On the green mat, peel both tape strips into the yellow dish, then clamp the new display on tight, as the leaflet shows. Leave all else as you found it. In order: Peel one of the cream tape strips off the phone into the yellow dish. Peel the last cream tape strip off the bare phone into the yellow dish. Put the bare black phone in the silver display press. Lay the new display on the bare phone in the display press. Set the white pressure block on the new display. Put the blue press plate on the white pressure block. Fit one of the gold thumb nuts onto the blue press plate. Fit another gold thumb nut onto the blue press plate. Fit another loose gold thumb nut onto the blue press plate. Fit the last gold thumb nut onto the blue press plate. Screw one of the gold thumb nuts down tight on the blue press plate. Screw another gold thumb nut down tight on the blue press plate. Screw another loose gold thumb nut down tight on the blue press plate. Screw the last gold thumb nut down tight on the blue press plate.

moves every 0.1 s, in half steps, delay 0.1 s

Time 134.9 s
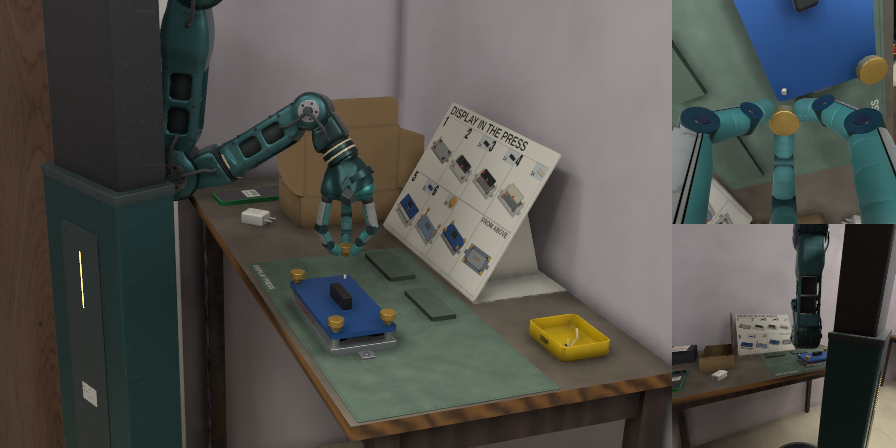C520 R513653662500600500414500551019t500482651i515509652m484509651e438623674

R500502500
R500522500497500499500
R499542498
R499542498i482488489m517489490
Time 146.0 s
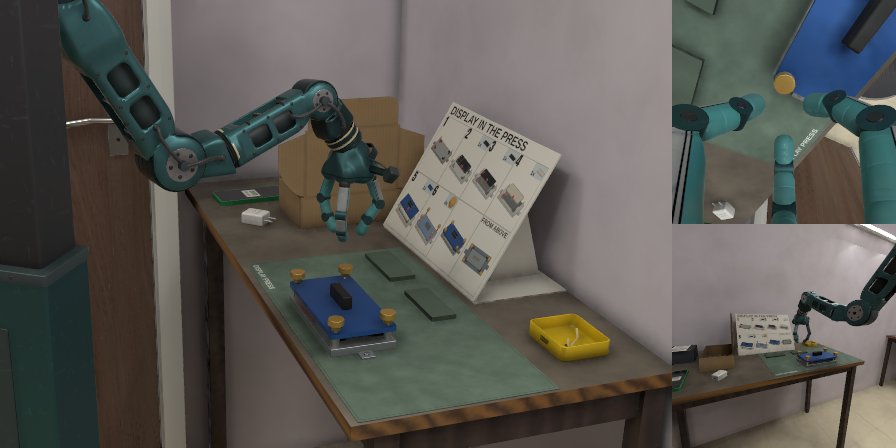C520 R513646662492600497406492468037t500473652i523514652m476514652e446601624

R499532498497496508500
R500518500
hold
hold
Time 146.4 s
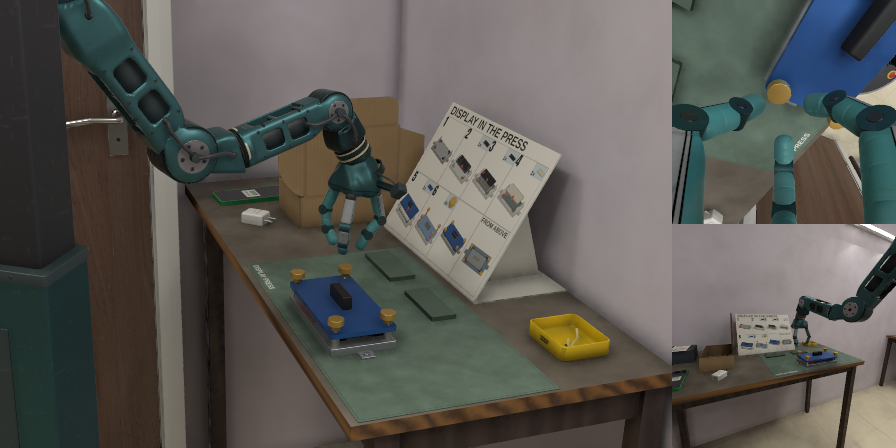C520 R513651662487599495407486466037t500473652i523514652m476514652e448600625

hold
R499518498
R501534497
R501538497498500501500
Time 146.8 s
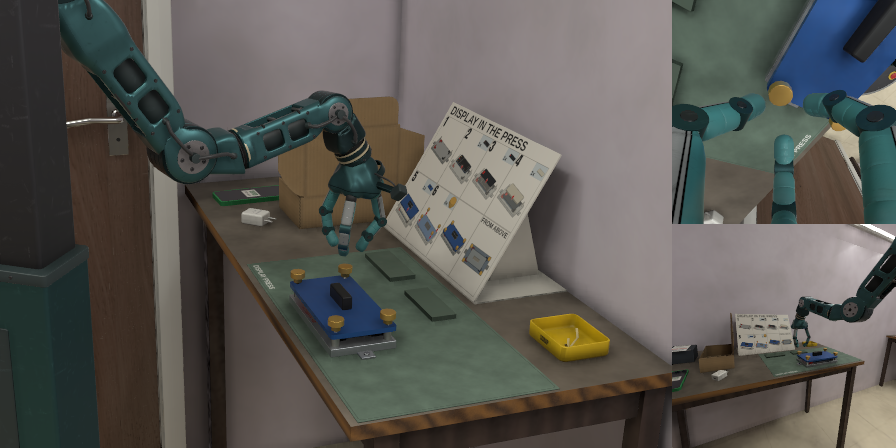C520 R513653662487599495407486466037t500473652i523514652m476514652e448600625

R500532500
R500528500
R500524500
R500514500
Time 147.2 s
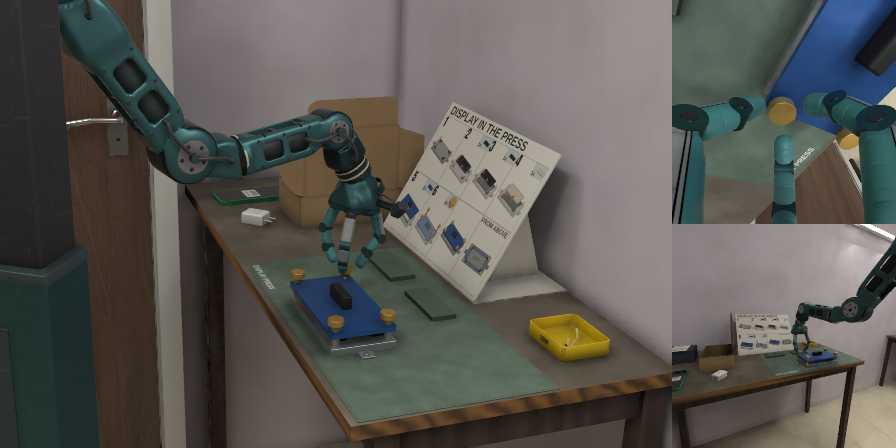C520 R513660662487599494407485466037t500473652i523514652m476514652e448600625

hold
hold
hold
R500500500500510500500t500503500i498499500m502499500
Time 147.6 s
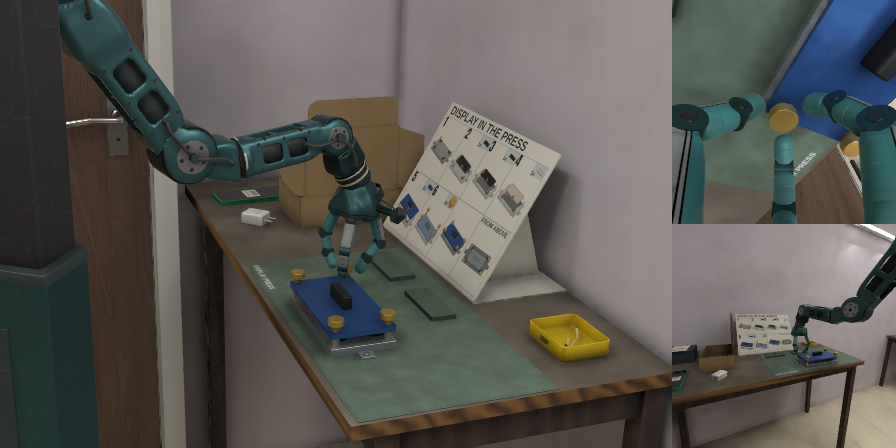C520 R513662662487599495407486466037t500473652i523514652m476514652e447600625

R500500500500528500500t500508500i493496500m507496500
R500500500500566500500t500512500i490494500m510494500
R499500498500602500500t500510500i490494500m510494500
R499500498500620500500t500499500i495497500m504498500
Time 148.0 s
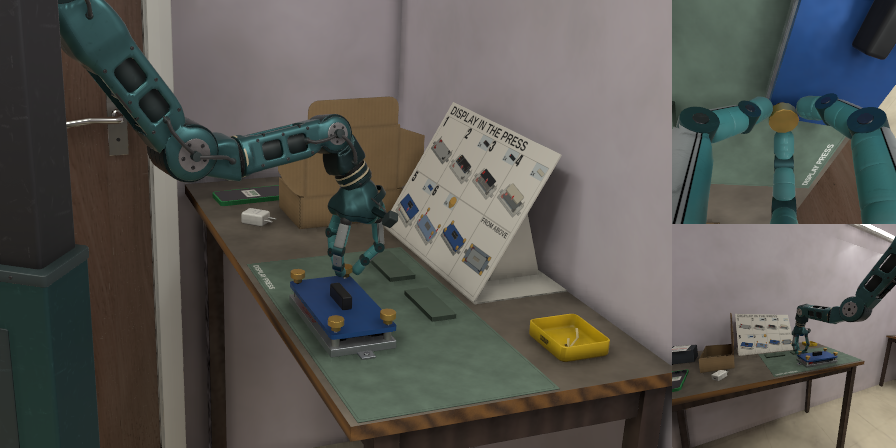C520 R513662662486599499401486498023t500481653i517510653m483510653e448600626

R497502499500624500500t500505497i495497497m505497497
R497502499500624500500t500512494i488493492m512493492
R499500498500624500500t500518491i482489488m519489488
R500500500498624501500t500518491i481489488m520488488
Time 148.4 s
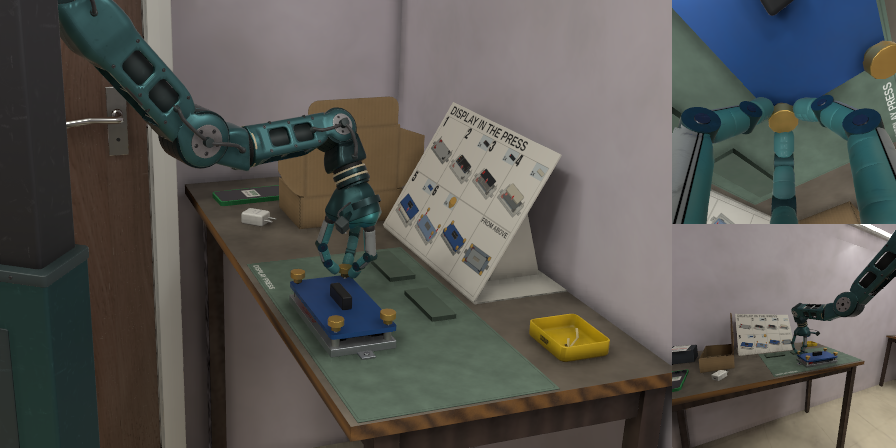C520 R512662662492599513445485582020t500482652i515509652m484509652e453594632

R498498501498624501500m519489489
R498498501500624500500
R498498501500624500500
R500498500501626502500
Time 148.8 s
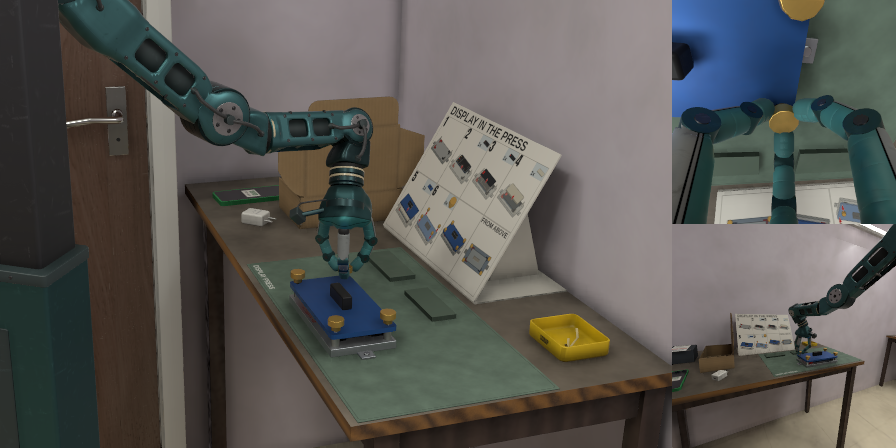C520 R512662662505599514530486594019t500482652i515509652m484509652e461586636

R500498500501624502500
R500498500500624500500
R501498502500626500500
R501498502502626499500
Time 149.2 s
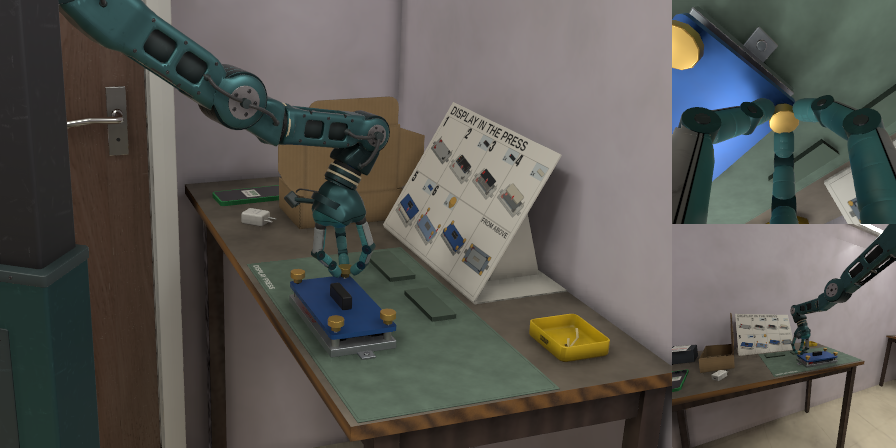C520 R512662662513599506588486546019t500482652i515509652m484509652e466581635

R501498502502624499500
R503498501502624499500
R503498501502626499500
R502498499504626498500
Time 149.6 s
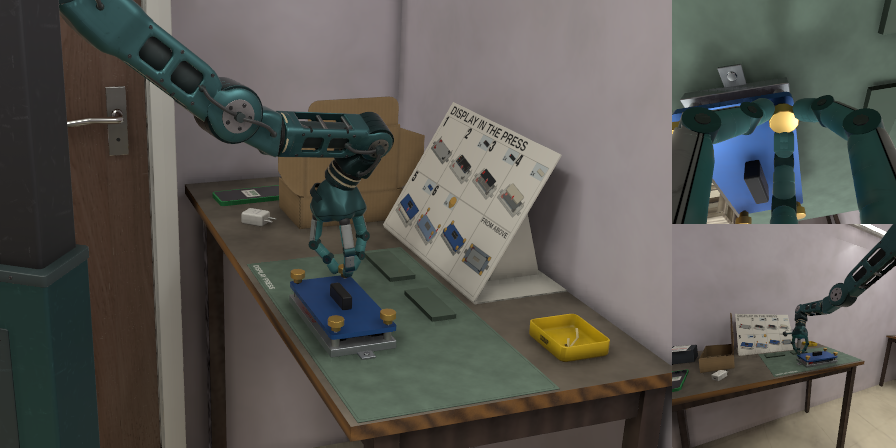C520 R512662662512599492586486450019t500482652i515509652m484509652e463587629

R502498499503626496500i482489488m518488488
R502498499501626497500i482488488m518488488
R502498499501624497500i482488488m518488488
R502498499501624497500i482488488m518488489
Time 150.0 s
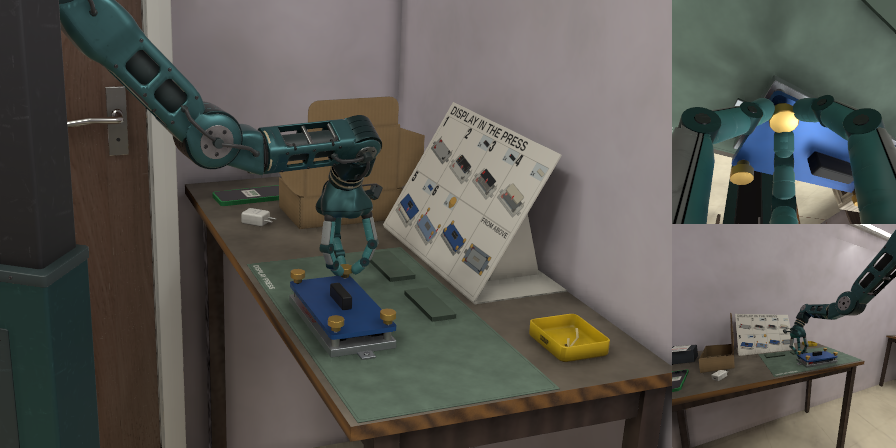C520 R513662662501599485514485402019t500482652i515509652m484509652e455596624

R501498497501624497500i482488489m518488489
R501498497501622497500i482488489m518488489
R501498497498616496500i482488489m518488489
R502498499498576496500i482488489m518488489
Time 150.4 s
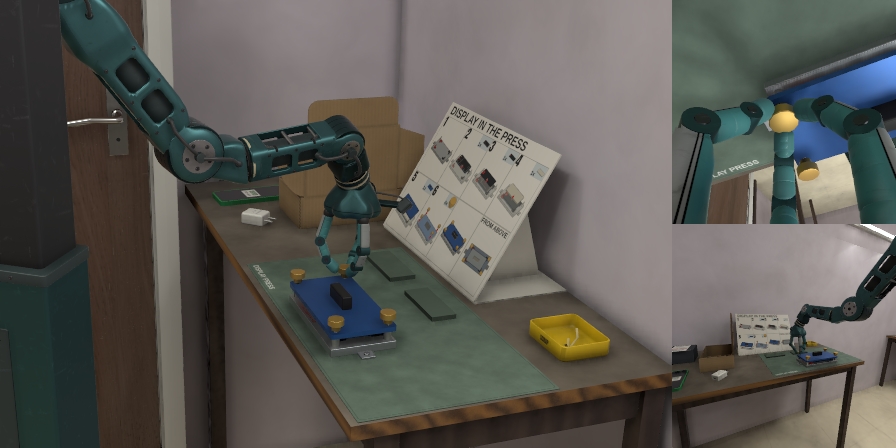C520 R513662662490599489442485420019t500482652i515509652m484509652e450599623

R500498500500532496500i482488489m518488489
Ri482488489m518488489
Ri482488489m518488489
Rt500513494i485490491m514490491
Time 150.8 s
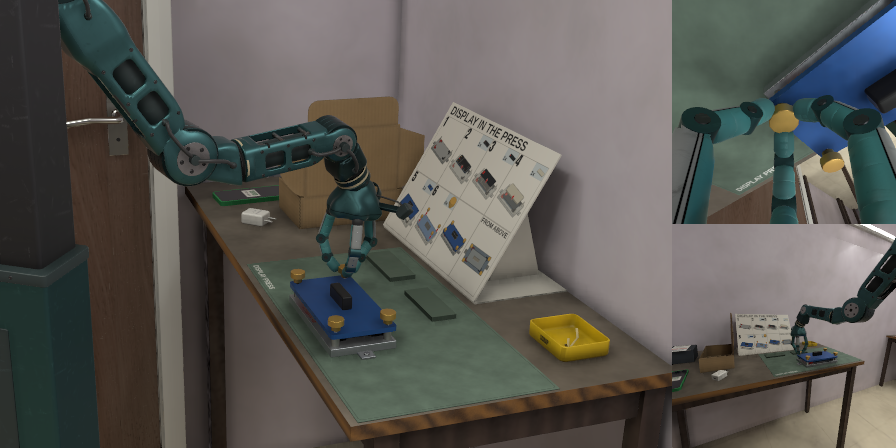C520 R513662662489599491425486436019t500482652i515509652m484509652e448601623

R500498500499490498500t500505498i494496497m506496497
R500498500500476500500t500499500i501500500m499500500
R498498501498442501500t500499500
R498498501498406501500t500499500i501501500m499501500
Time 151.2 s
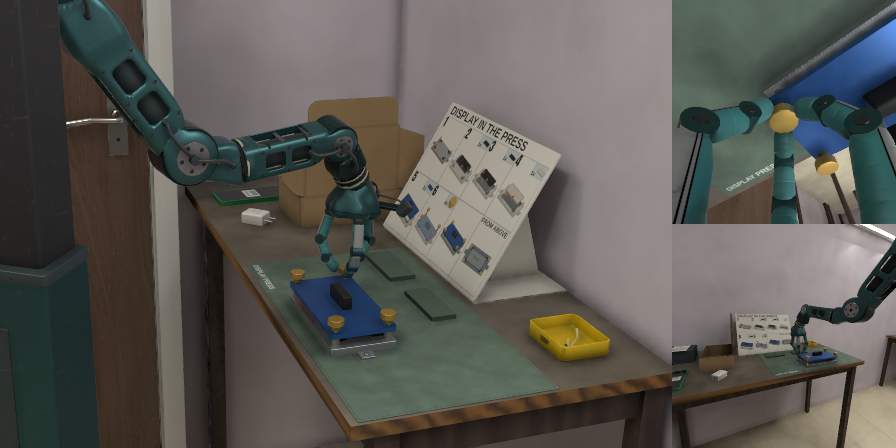C520 R513662662491599489439486422023t500480653i517510653m483510652e449600623

R497500499500386500500t500498500i501501500m498501500
R499500498500382500500t500496500i504502500m496502500
R500500500500382500500t500496499i504503499
R500498500501382502500
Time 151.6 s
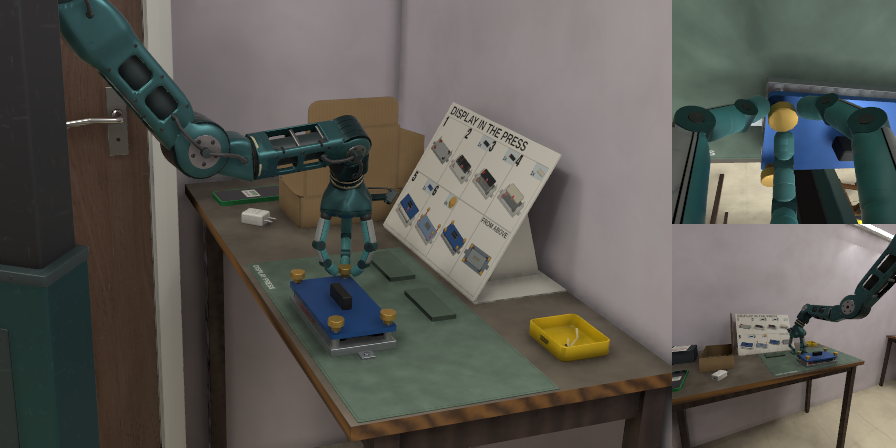C520 R512662662501599485507485401029t500476653i519511653m480511652e453598623

R499498498501382502500t500499500i502501500m498501500
R500500500501382502500
R500500500500382500500
R499498498500382500500
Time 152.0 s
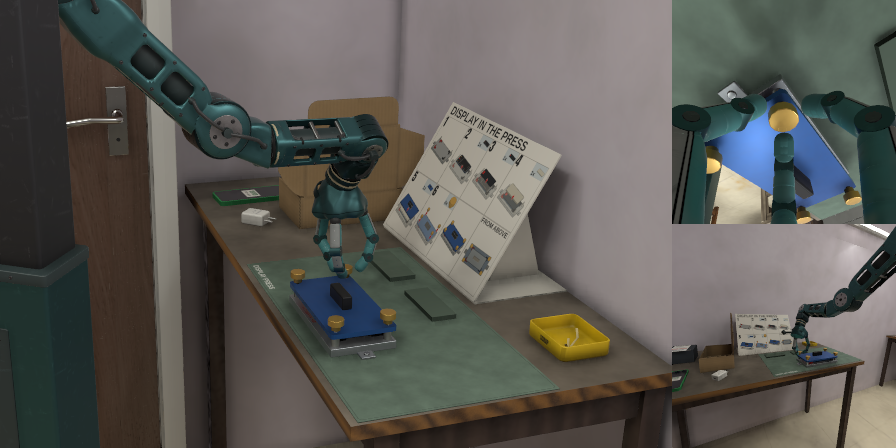C520 R513662662513599493585485449034t500475653i522513652m478513652e462589628

R499498498500382500500
R500498500500382500500
R500500500498382501500
R499500498498382501500
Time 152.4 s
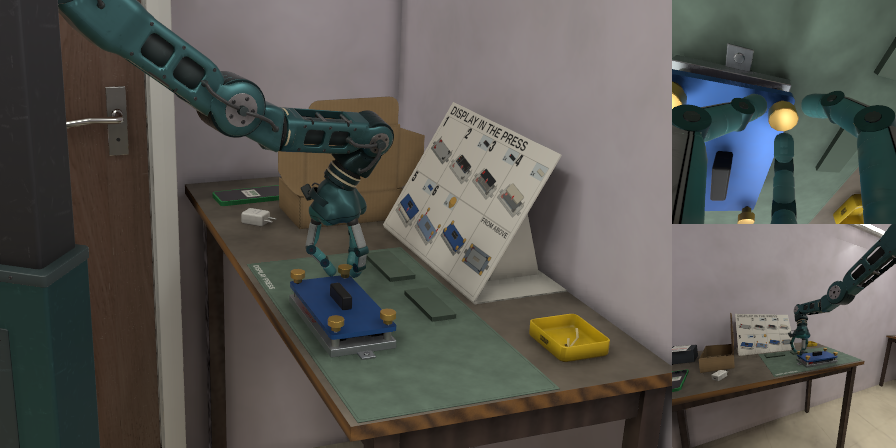C520 R513662661514599505594485531034t500475653i522513652m478513652e466582634

R500498500500382500500
R500500500500382500500
R500500500500382500500
R500500500499382498500
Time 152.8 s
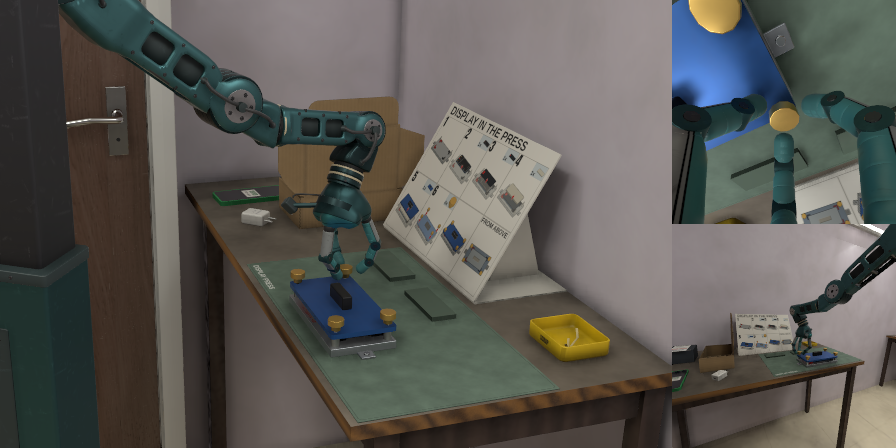C520 R513662662505599514539485591034t500475653i522513652m478513652e463584636

R501500502499382498500
R501500502499386498500
R502500499497424499500
hold
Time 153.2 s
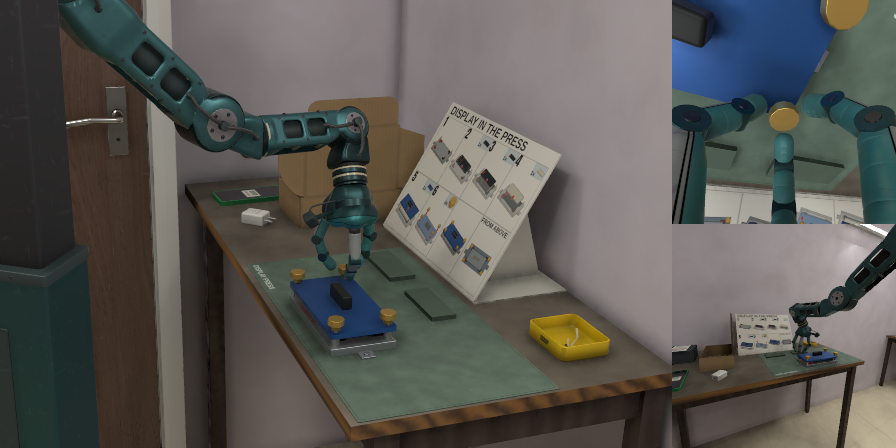C520 R513662661495599513467486593034t500475653i522513652m478513652e456591634

hold
R498500501502500499500
hold
R500500500500500500500
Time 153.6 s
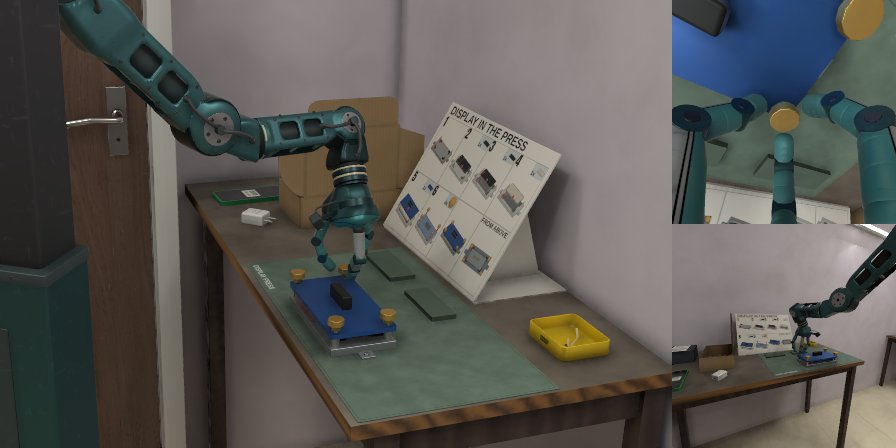C520 R513662662495599513465486592034t500475653i522513652m478513652e455592633

R500500500
hold
R500500500500502500500t500502500i498499500m501499500
R500500500500510500500t500508500i494496500m506496500
R500500500500524500500t500512500i490494500m510494500
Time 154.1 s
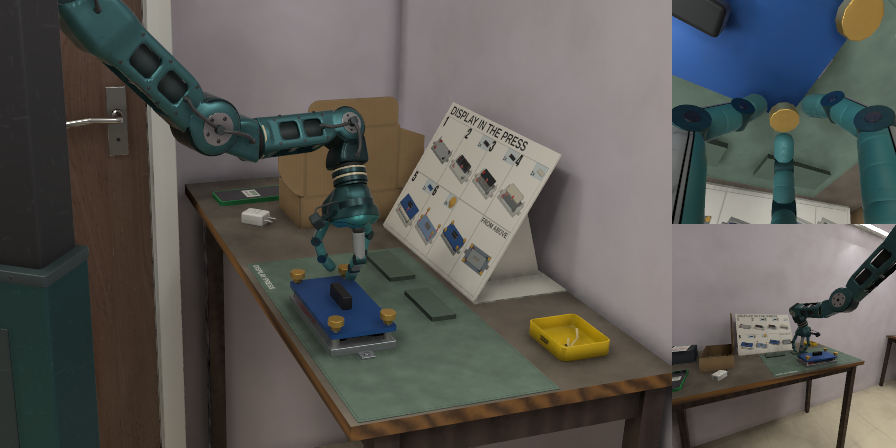C520 R513662662495599513466486593032t500476653i521512652m479512652e456591634

R498500501500558500500t500501500i497499500m503498500
R498500501500594500500t500505497i493496496m506497496
R498502501500614500500t500511493i486492491m513493492
R498500501501618502500t500517491i481489488m518489488
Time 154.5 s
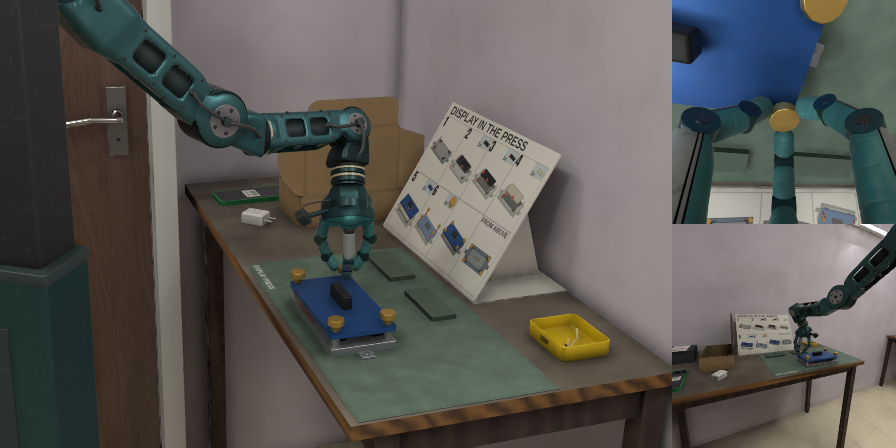C520 R513662662502599514514486598022t500481652i517510652m483510652e461586636

R498498501501618502500t500515492m517490490
R498498501500620500500i483490490
R499498503500618500500t500514493
R501496502500618500500
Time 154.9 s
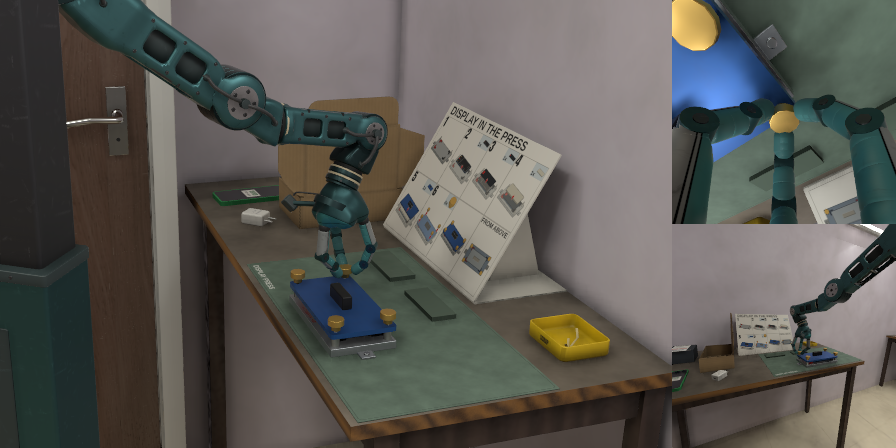C520 R512662662512599507583486553020t500482651i516509651m484509651e466581635

R501496502502618499500
R501498502502618499500
R501498502502618499500
R503498501502618499500
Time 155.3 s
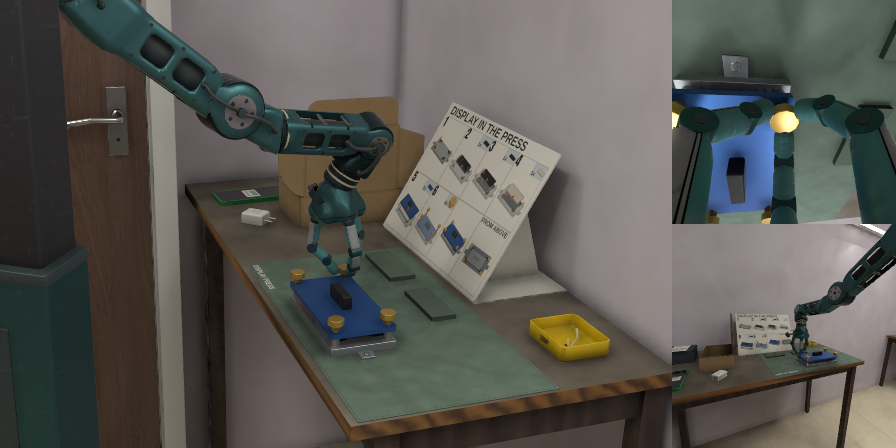C520 R512662662514599497597485482020t500482651i516509651m484509651e465585631

R503498501502618499500
R503498501502618499500
R502498499500618500500
R502498499500618500500
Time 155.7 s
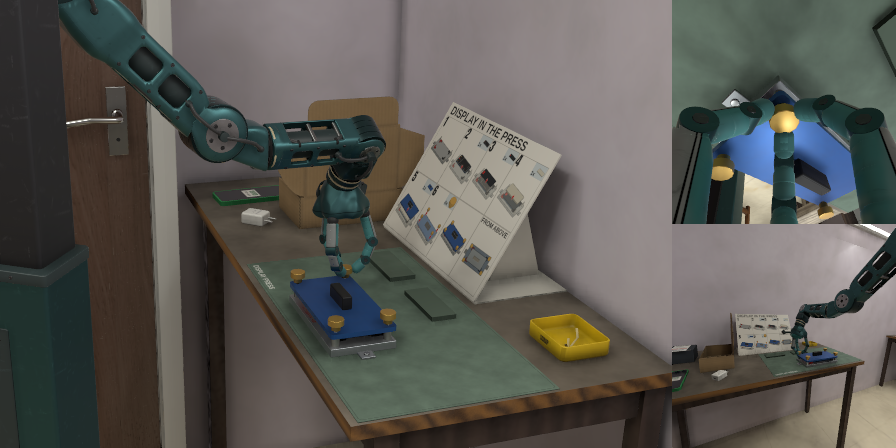C520 R512662662506599487541486410020t500482651i516509651m484509651e457595625

R502498499499618498500
R502498499499618498500
R501498497499618498500
R501498497501612497500
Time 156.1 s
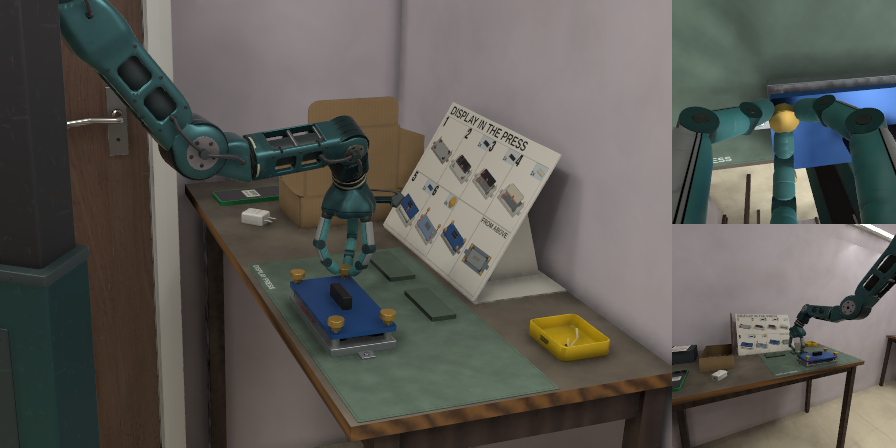C520 R513662662495599486469485406020t500482651i516509651m484509651e451599623

R502498499502574499500i483489490m516489491
Ri483489490m516489491
R500496500500506500500i483489490m516489491
Ri483489490m516489490
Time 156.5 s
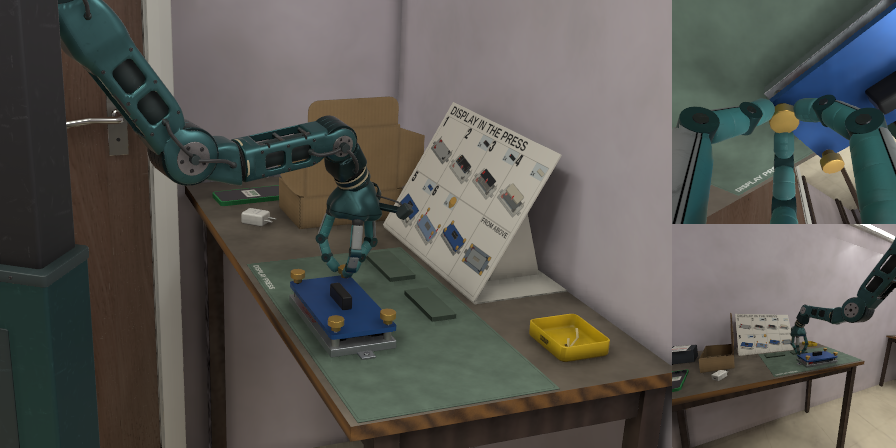C520 R513662662489599491425486436020t500482651i516509651m484509651e448600623

Ri484489490m516489490
Rt500511495i487491493m513491493
R500498500500490500500t500504498i495496497m505496497
R500498500500476500500t500499500i501500500m499500500
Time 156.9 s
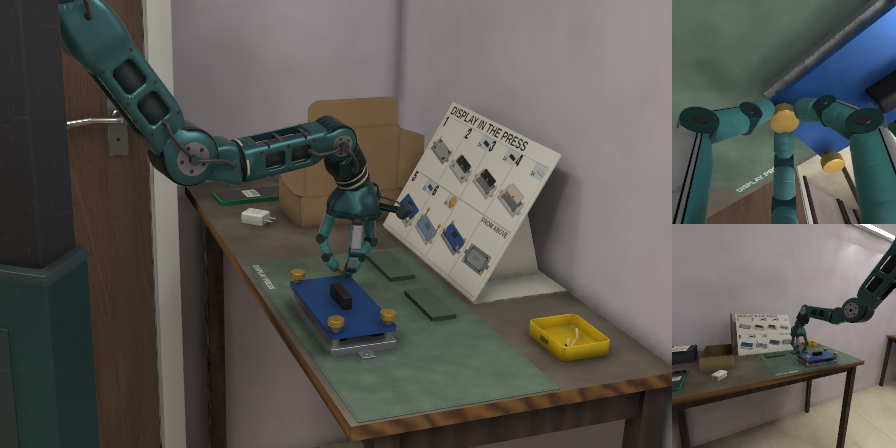C520 R513662662489599491424486436020t500482651i516509651m484509651e448600623

R497498499498438501500t500499500
R497498499498402501500t500498500i501501500m499501500
R497500499500380500500t500498500i502501500m498501500
R497502499500376500500t500498500i502501500m498501500
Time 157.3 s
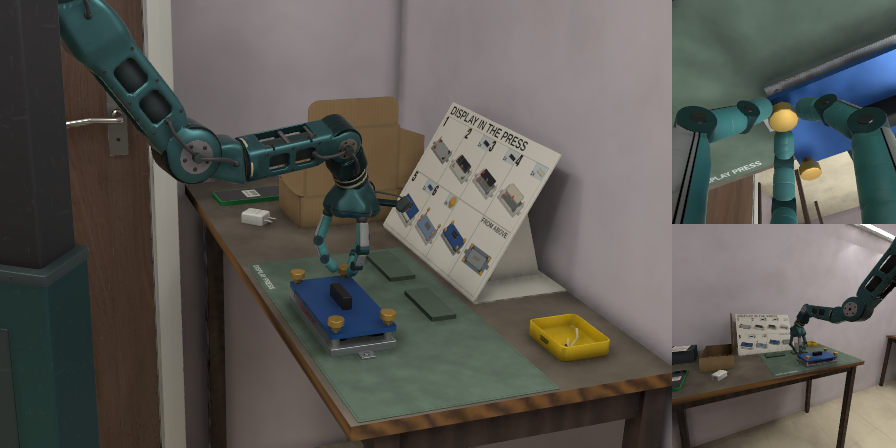C520 R513662662495599486467485407025t500479652i518510652m482510652e452598623

R497500499501376502500
R498500501501376502500
R500500500501374502500t500499500i501501500
R499500498500376500500i502501500m498501500
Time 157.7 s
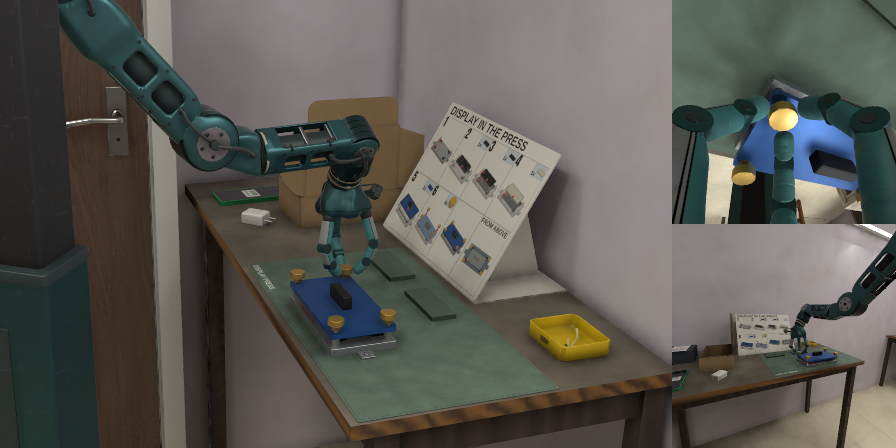C520 R512662662507599487543485411028t500477652i519511652m480511652e457594625

R499498498500376500500t500498500
R499498498500376500500
R500498500498376501500i501501501m499501501
R500500500498376501500
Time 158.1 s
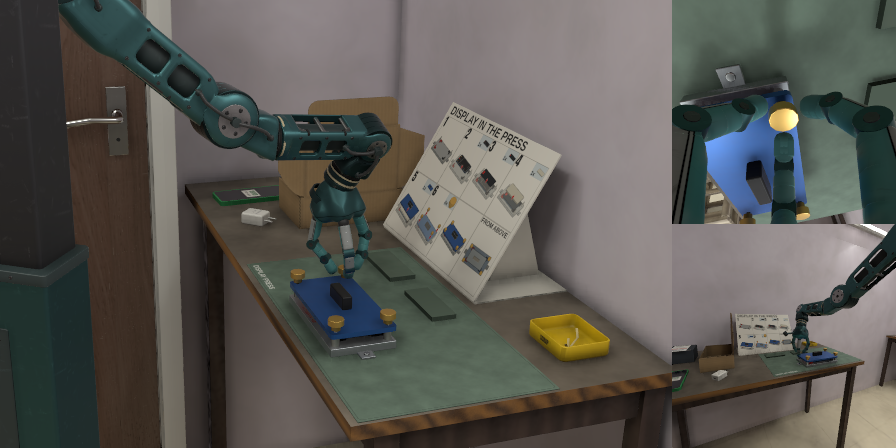C520 R513662661515599497596485478032t500475652i521512652m479512652e464586630

R500500500498376501500
R500498500500376500500
R500498500500376500500
R500500500498376501500
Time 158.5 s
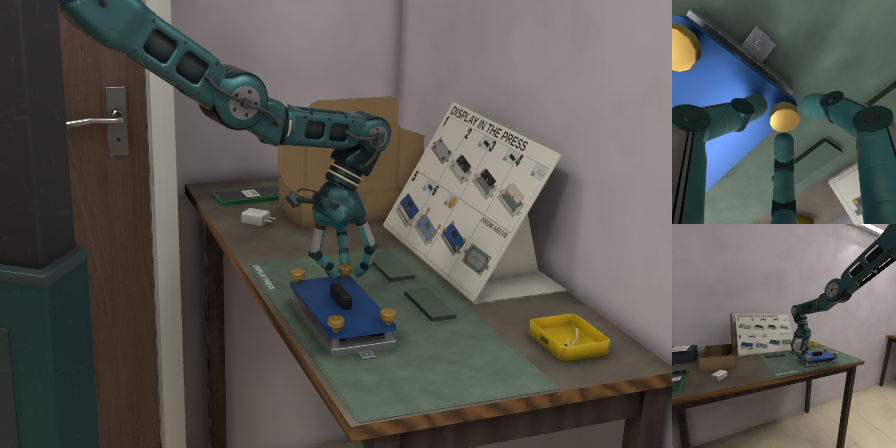C520 R513662662511599510577485562034t500475652i522513653m478513653e466582635

R500500500497376499500
R503500501499376498500
R501502502500376500500
R501500502500376500500
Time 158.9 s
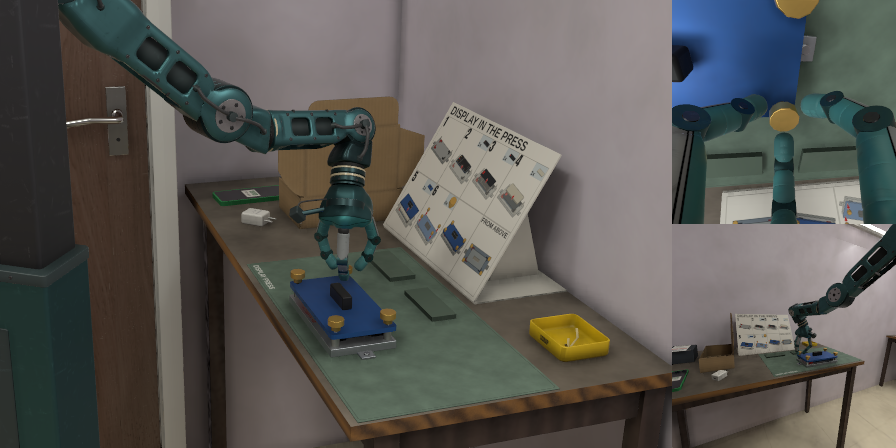C520 R513662662498599514489486598034t500475652i522513653m478513653e457590634

R500500500502376499500
R500500500501374497500
R500500500501376497500
R499500503500376500500
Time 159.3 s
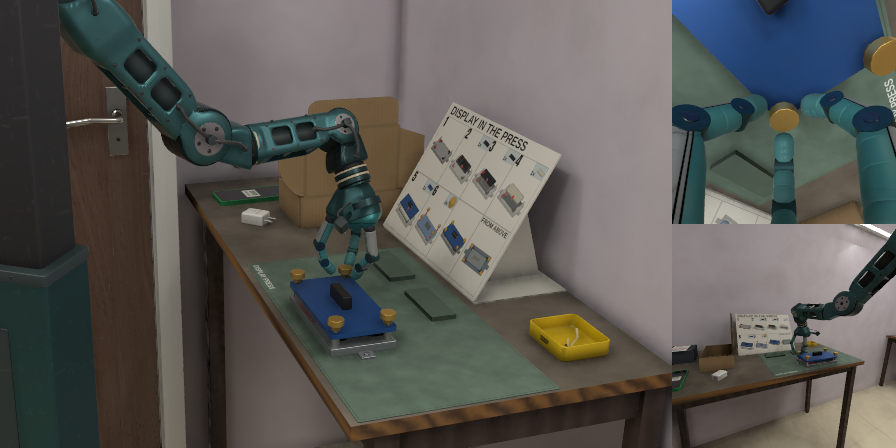C520 R513662662488599508416485552034t500475652i522513653m478513653e450597629

R501500502500378500500
R501500502502384499500
R500500500501420497500
R502500499501466497500
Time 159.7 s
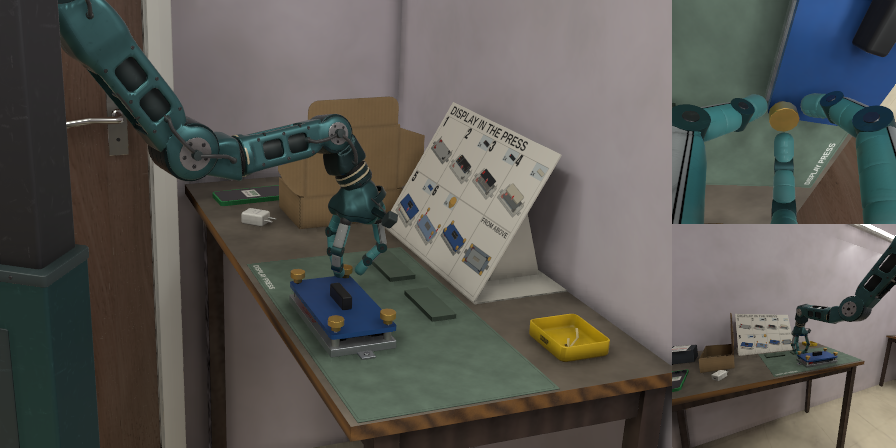C520 R513662662485599497403485480034t500475652i522513653m478513653e448600626

hold
hold
R499502498501510502500t500501501i498499500m502499500
R499502498501528502500t500506501i493496500m507496500
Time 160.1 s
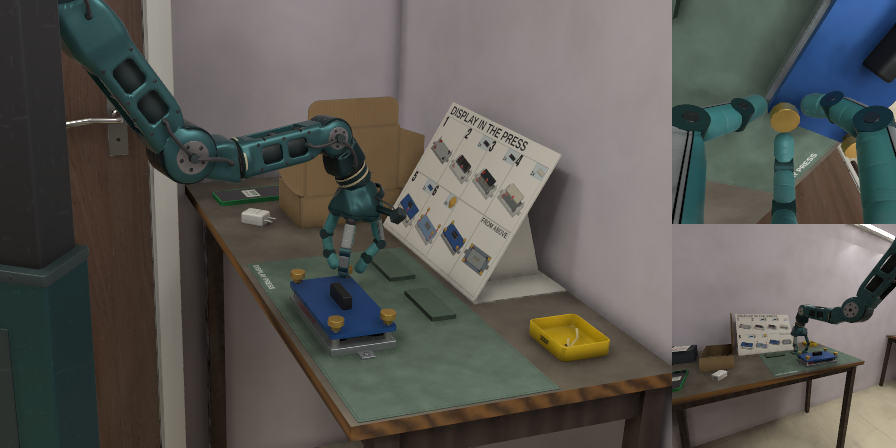C520 R513662662487599495407486466034t500475652i522513653m478513653e447600625

R499500498500566500500t500512500i490494500m510494500
R497500499498602501500t500505498i494496497m506496497
R499500498498620501500t500509495i488493493m513493493
R499500498500624500500t500515492i481489488m520489488
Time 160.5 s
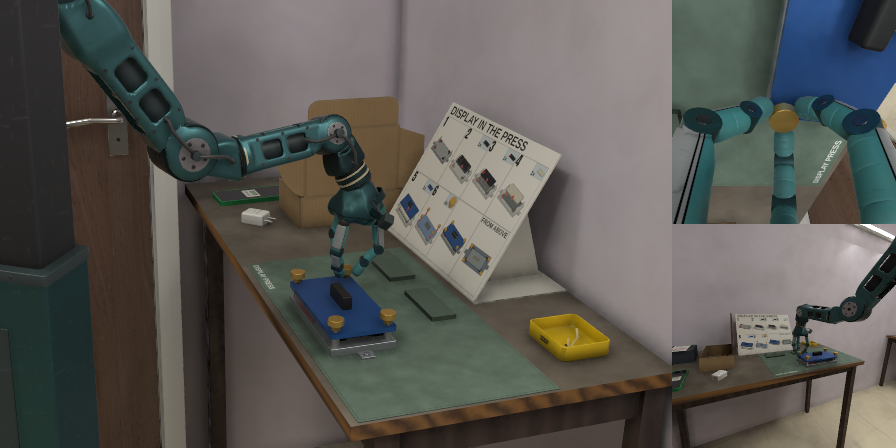C520 R513662662485599503403485519022t500480653i516509653m483510653e449598628

R499498498499624498500t500517492i481489489m520488488
R499498498500624500500t500516492
R500498500500624500500
R500498500498624501500t500515493
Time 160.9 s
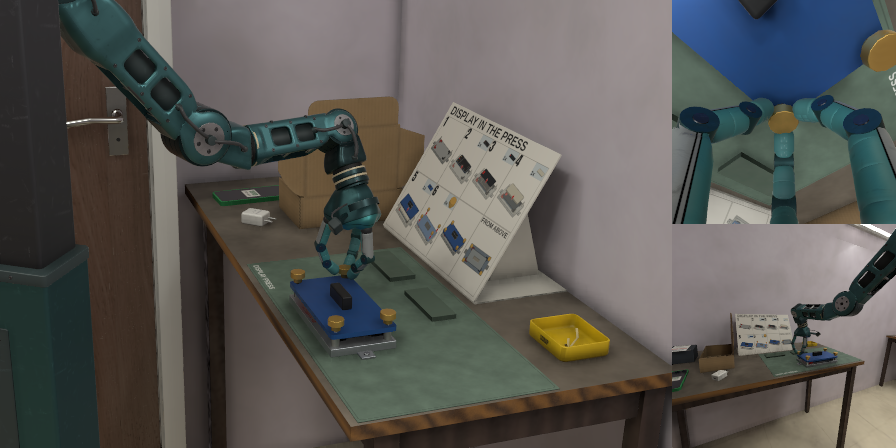C520 R512663662493599513454485588020t500481652i515509652m484509652e455592633

R498496501498624501500m520488488
R500498500501624502500
R500498500501624502500
R500496500501626502500
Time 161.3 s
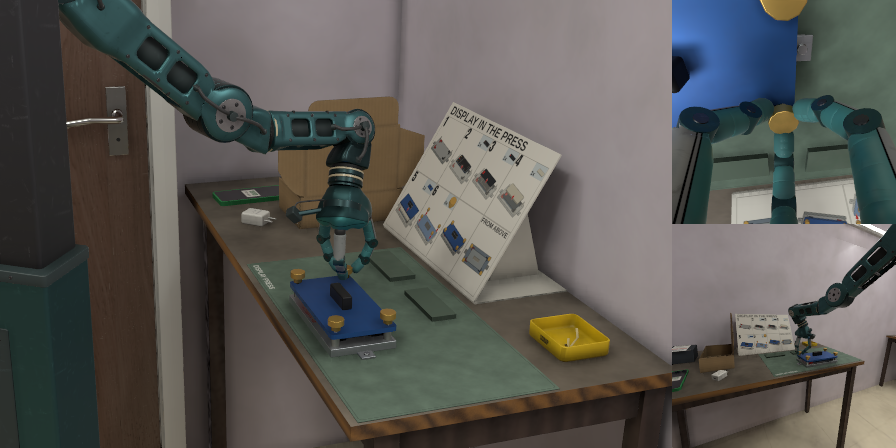C520 R512663662506599513540486591020t500481652i515509652m484509652e464583636

R500498500500624500500
R500498500502626499500
R500498500502626499500
R501498502503626501500
